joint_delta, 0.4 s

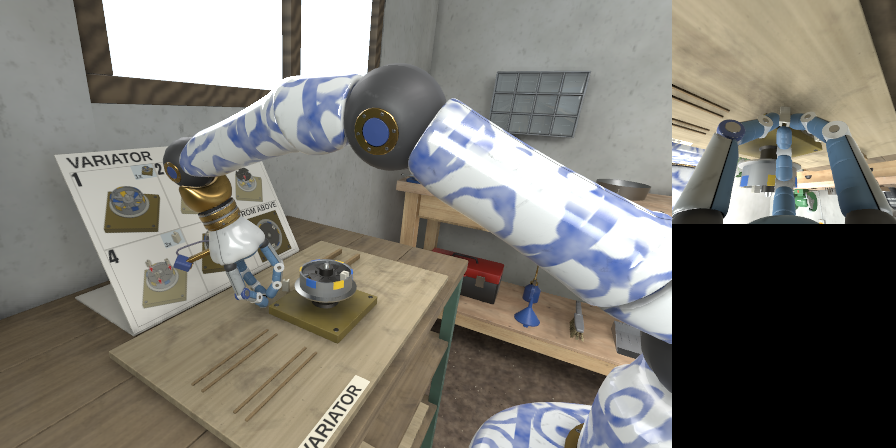R joints -12 55 -16 57 -3 87 76, 594 -24 37, -29 -29 -91, 30 -93 20, 7, tips 0 -13 146, 11 8 146, -7 4 143. Torso joints 482. Base. Camera 218 374 356, 49 -81 -32, -85 -53 5

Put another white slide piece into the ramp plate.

R500467504519490499464493t500507496i493491495m503498498 B500500500
